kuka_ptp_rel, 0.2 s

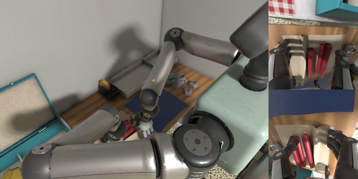R joints 95 -9 -116 105 -71 -18 24, 414 77 32, 31 0 -95, -95 1 -31, 81, tips 0 -51 145, 23 48 146, 0 48 146, -23 49 146. L joints 96 55 -122 131 -60 -32 -22, 440 247 41, 33 0 -94, 94 -1 33, 126, tips 0 76 145, 23 -74 147, 0 -74 147, -23 -74 147. Torso joints 708. Base. Camera -5 495 886, 53 -50 -69, -70 -71 -3

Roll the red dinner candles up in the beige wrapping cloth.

R: PTP_REL {A1 0.09, A2 0.12, A3 -0.04, A4 -0.12, A5 0.52, A6 1.02, A7 -0.39}
R: GRIP(74.6)
R: SET_thumb({thumb_x 0.0, thumb_y 2.1, thumb_z 0.1})
R: SET_index({index_x 0.0, index_y -3.9, index_z -0.1})
R: SET_middle({middle_x 0.0, middle_y -2.5, middle_z 0.0})
R: SET_ring({ring_x 0.0, ring_y -3.2, ring_z -0.1})
